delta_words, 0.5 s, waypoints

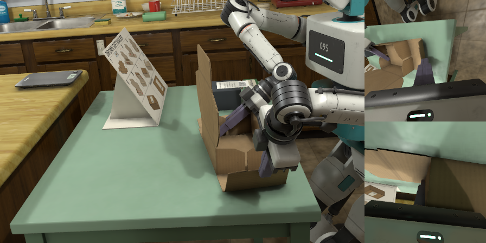R 68 537 1203, -79 60 -9, 11 -1 -99, 3. L 146 479 841, -8 83 56, 9 56 -82, 0. Base. Camera 557, -3 38 92, 100 8 0

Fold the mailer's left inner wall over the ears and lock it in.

R left 2 down 13 away 1 cw 1 tipright 1 close 3 L left 7 up 7 away 42 tipaway 7 ccw 5 tipleft 6 open 65 B500500500
